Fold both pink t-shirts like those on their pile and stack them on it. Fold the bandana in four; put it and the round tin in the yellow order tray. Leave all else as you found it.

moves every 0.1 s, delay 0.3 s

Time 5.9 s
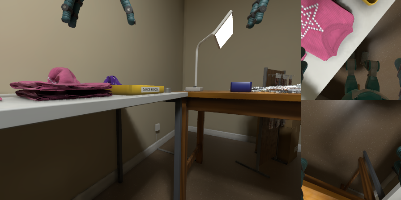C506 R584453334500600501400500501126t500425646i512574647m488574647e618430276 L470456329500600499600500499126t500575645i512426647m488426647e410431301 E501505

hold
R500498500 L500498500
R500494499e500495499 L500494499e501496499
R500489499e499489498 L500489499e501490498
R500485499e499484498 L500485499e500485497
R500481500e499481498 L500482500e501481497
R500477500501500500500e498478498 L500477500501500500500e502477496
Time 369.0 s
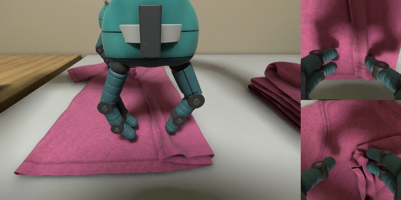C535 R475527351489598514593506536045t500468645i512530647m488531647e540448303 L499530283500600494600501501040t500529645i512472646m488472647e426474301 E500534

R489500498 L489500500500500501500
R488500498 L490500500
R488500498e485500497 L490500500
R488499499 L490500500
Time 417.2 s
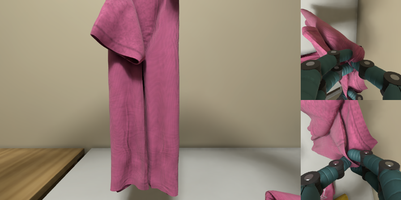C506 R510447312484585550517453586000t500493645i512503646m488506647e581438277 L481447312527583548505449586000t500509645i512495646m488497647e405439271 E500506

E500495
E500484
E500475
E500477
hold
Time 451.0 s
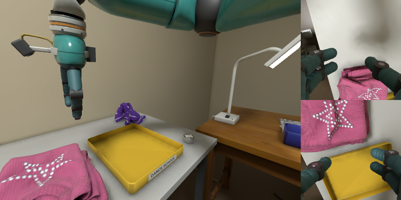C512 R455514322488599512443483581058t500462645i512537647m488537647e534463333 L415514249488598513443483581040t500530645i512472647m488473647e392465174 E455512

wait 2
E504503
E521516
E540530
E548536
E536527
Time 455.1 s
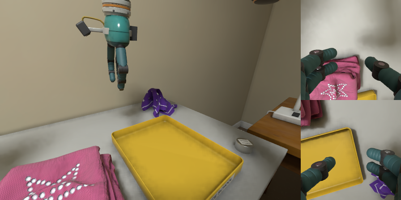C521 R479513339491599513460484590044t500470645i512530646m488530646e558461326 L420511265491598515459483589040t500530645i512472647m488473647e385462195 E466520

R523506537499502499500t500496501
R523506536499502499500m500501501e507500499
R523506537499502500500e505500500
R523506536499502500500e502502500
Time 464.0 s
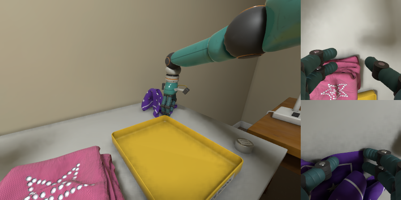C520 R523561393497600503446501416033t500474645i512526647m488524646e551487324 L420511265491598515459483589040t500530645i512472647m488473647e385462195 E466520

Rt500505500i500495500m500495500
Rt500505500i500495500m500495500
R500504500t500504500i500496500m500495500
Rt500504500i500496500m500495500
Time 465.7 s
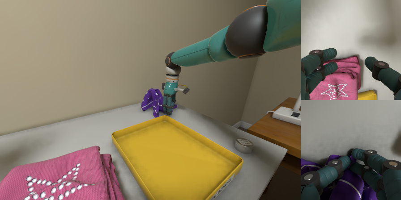C520 R523561393497600503446501416000t500490647i512509648m488505648e552487324 L420511265491598515459483589040t500530645i512472647m488473647e385462195 E466520

Rt500514494i500491495m500488495
Rt500524487i500483490m500480490
R501504500t500532480i500477486m500474485
hold
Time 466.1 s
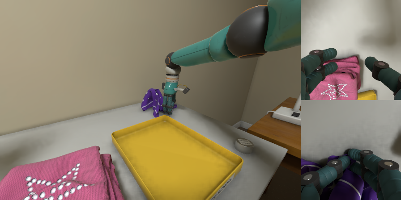C521 R523561393497600503446501416000t500490647i512504648m488506648e552487324 L420511265491598515459483589040t500530645i512472647m488473647e385462195 E466520

Rt500529481i500478487
hold
R501504500
R502504500
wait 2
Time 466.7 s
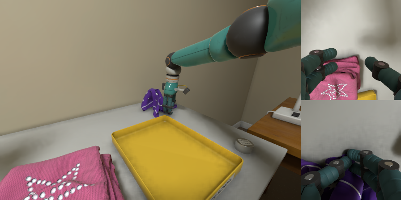C521 R523561393497600503446501416000t500493645i512503646m488504647e552487324 L420511265491598515459483589040t500530645i512472647m488473647e385462195 E466520

R503504500
hold
hold
R503504499
hold
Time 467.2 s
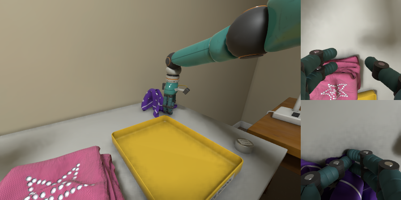C520 R524561393497600504446501416000t500493645i512503646m488504647e552487324 L420511265491598515459483589040t500530645i512472647m488473647e385462195 E466520

R503504499
hold
R502504499
R502504499
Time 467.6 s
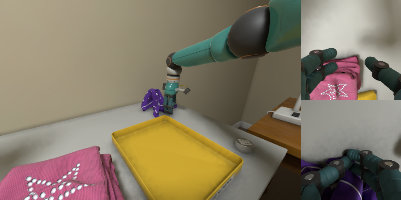C521 R524561394497600504446502416000t500494645i512502646m488504647e553487324 L420511265491598515459483589040t500530645i512472647m488473647e385462195 E466520

hold
R502504499
hold
hold
R502505499
hold
R502504499
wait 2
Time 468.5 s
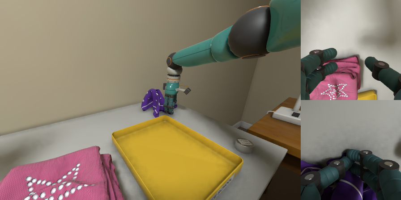C520 R525561394497600504446502416000t500494645i512502646m488503647e553488324 L420511265491598515459483589040t500530645i512472647m488473647e385462195 E466520

hold
R501499499
R502497498
R502494498
R502492498
R501491498
R501493498
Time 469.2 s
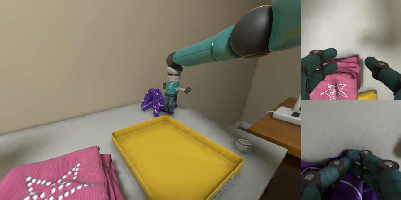C521 R525561393498600503446502416000t500494645i512502646m488502646e555487324 L420511265491598515459483589040t500530645i512472647m488473647e385462195 E466520

R500497499
hold
hold
R500500500
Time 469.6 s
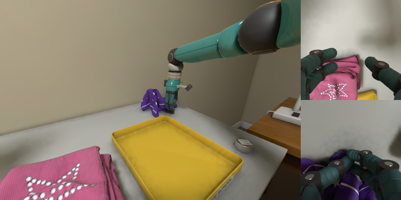C521 R526557392498600504446502416000t500494645i512502646m488502646e559485324 L420511265491598515459483589040t500530645i512472647m488473647e385461195 E466520

hold
hold
R500498500
R500494500500499500500
R500491501
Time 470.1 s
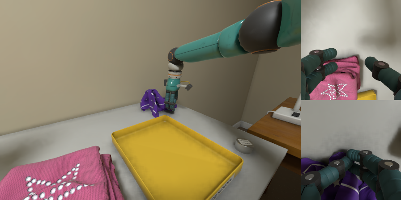C521 R526557392498600503446501416000t500494645i512502646m488502646e559485324 L420511265491598515459483589040t500530645i512472647m488473647e385462195 E466520

R499489501501498500500
R498486501501497500500
R499483501
R498482501501498501500
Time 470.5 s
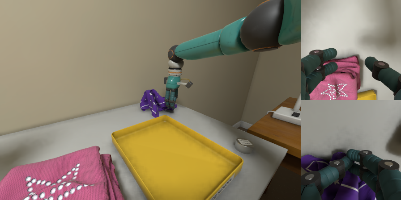C521 R525554393497600504447502415000t500494645i512502645m488502646e560484325 L420511265491598515459483589040t500530645i512472647m488473647e385462195 E466520

R497481502501497501500
R497481502501497501500
R497481502501497501500
R496481503501497500500
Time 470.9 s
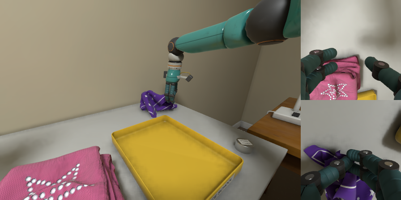C521 R525546393497600505450503413000t500495645i512502645m488502646e563480325 L420511265491598515459483589040t500530645i512472647m488473647e385462195 E466520

R496480503501497500500
R495481502501497500500
R495480502501497501500
R494481502501497501500
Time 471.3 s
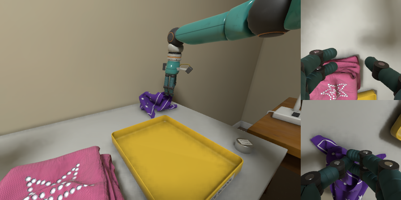C521 R523538394496600507454504411000t500495645i512502645m488502646e563477326 L420511265491598515459483589040t500530645i512472647m488473647e385462195 E466520

R493482503502497500500
R492482503502497500500i500480488
R492482502501497501500
R492482502501497501500
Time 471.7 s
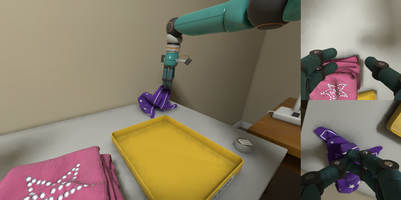C521 R521529395494599508458505409000t500495645i512502645m488502646e562473326 L420511265491598515459483589040t500530645i512472647m488473647e385462195 E466520

R491484502501497500500
R492486502501498500500
R493489501501498500500
R496491501
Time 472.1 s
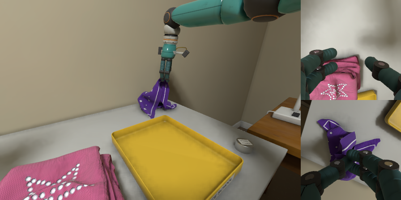C521 R517521396493599510462507408000t500495645i512502645m488502646e559469326 L420511265491598515459483589040t500530645i512472647m488473647e385462195 E466520

R497494501500499501500
R498496501
hold
hold
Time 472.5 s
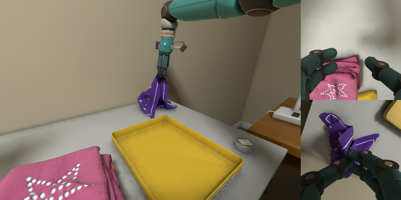C521 R515517397493599511464508407000t500495645i512502645m488502646e556467326 L420511265491598515459483589040t500530645i512472647m488473647e385462195 E466520

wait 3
R499497500501499500500
R498493500502499500500
R498489500503499500500e505492500
R498487500503499500500e505491500
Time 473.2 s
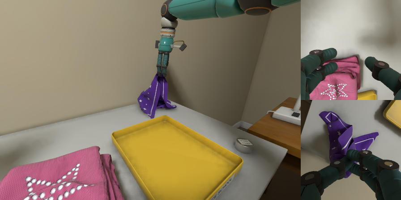C521 R514516397492599511465507407000t500495645i512502645m488502646e555466326 L420511265491598515459483589040t500530645i512472647m488473647e385462195 E466520

R496485500503498501500e505491500
R495484499503498501500
R494480499504498501500
R493479499505498501500
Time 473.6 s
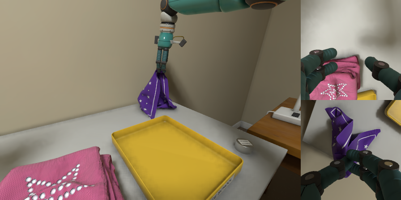C521 R513511397492599515467511406000t500495644i512502645m488502646e557464326 L420511265491598515459483589040t500530645i512472647m488473647e385462195 E466520

R492478498505497500500
R491477497505497501500
R489476495506497501500
R488476495507497501500
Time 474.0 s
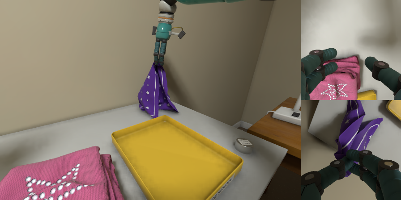C521 R510502397490597521469517406000t500495644i512502645m488502646e560460326 L420511265491598515459483589040t500530645i512472647m488473647e385462195 E466520

R488476494506496501500
R488478494505496501500
R486478493505495501500
R485480491504494501500
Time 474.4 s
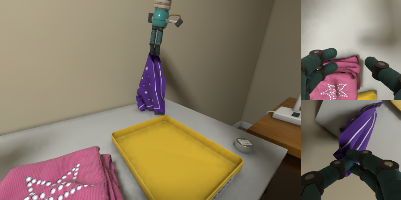C521 R505492395487595530473526407000t500495644i512502645m488502646e562456325 L420511265491598515459483589040t500530645i512472647m488473647e385462195 E466520

R484480490503494501500
R482480489503495500500
R480481488504494500500
R479482487504494501500
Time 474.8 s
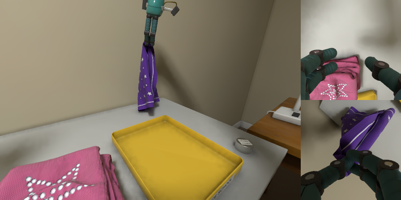C521 R499483392484592535480531407000t500495644i512502645m488502646e562453325 L420511265491598515459483589040t500530645i512472647m488473647e385462195 E466520

R479483487503494501500
R479484486503494501500
R479487486503494501500e493491498
R479489486503495500500
